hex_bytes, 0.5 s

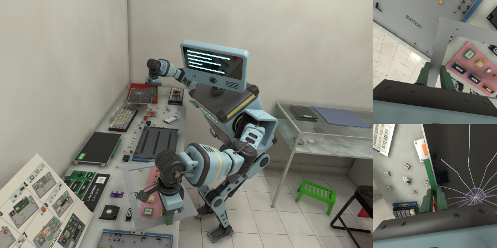R -176 631 1554, 0 100 0, -100 0 -8, 11. L -6 630 526, 1 100 0, -36 1 93, 26. Base. Camera 742, 4 48 88, 100 -9 0

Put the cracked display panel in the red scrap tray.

64E86F80180F7F87E0FF5800800800800800800FFF800800800
